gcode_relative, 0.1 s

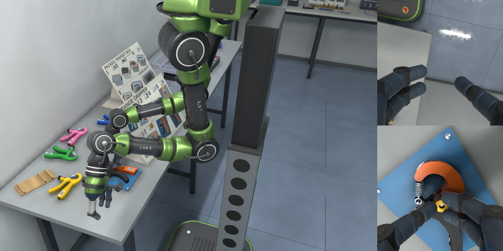R 447 116 52, -3 -3 -100, -51 -86 3, 5, tips 0 -12 144, 12 10 146, -12 9 146. L 276 451 198, 0 -2 -100, -11 99 -2, 33, tips 0 26 146, 12 -24 146, -12 -24 146. Base. Camera -203 1043 1035, 25 -78 -57, -95 -32 3

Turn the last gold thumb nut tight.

T1 G91 G1 X0.1 Y-0.4 Z0.0 A-0.1 B0.2 C-0.7 S0.0
T1 M100 (thumb) 0.0 -1.6 0.6
T1 M100 (index) 0.0 1.4 0.5
T1 M100 (middle) 0.0 2.0 0.5
T2 G91 G1 X0.0 Y0.0 Z0.0 A0.0 B0.0 C0.0 S32.5
